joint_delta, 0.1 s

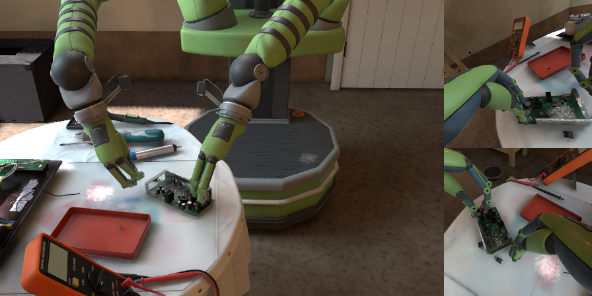R joints 28 72 42 50 -43 56 0, 788 -277 39, -39 28 -88, 92 21 -34, 0, tips 14 42 145, 24 44 144, 6 46 145. L joints -12 80 16 51 -63 21 49, 843 -126 41, 3 -24 -97, -98 20 -8, 24, tips 15 -19 147, 24 -55 146, 6 -61 143. Torso joints 276. Camera 1600 -34 604, -85 -6 -52, -6 100 -2

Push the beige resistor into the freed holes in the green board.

R508478512534478487515500t502513498i497490496m499492496 L500501498501499497501484t505462497i493532483m500513494 T499
